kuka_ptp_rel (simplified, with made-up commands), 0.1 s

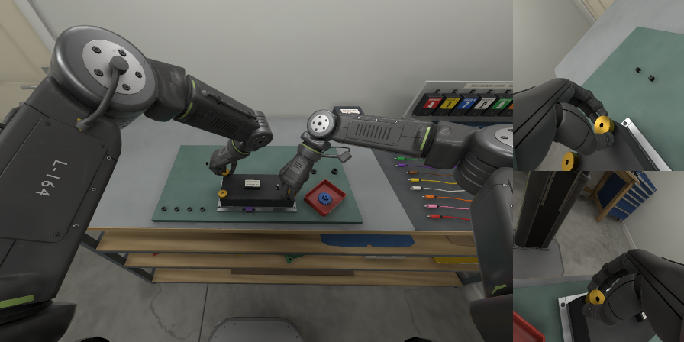R joints 91 37 -104 91 128 -73 -91, 450 -105 96, 0 0 -100, -70 71 0, 17, tips 12 22 104, 20 49 105, 5 54 105, -8 36 47, -18 35 43. L joints 113 -2 -141 81 108 -80 151, 534 97 96, 0 0 -100, -10 -99 0, 19, tips 12 -23 104, 19 -54 105, 5 -54 105, -9 -36 47, -18 -35 43. Torso joints 741. Base. Head 0 49. Camera 133 -1 558, 66 0 -75, 0 -100 0

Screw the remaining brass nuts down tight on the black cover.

R: PTP_REL {A1 -0.14, A2 0.04, A3 -0.03, A4 0.07, A5 -0.11, A6 0.13, A7 -0.03}
R: GRIP(2.3)
L: PTP_REL {A1 -0.15, A2 -0.03, A3 -0.04, A4 -0.05, A5 -0.08, A6 0.07, A7 0.07}
L: GRIP(3.9)
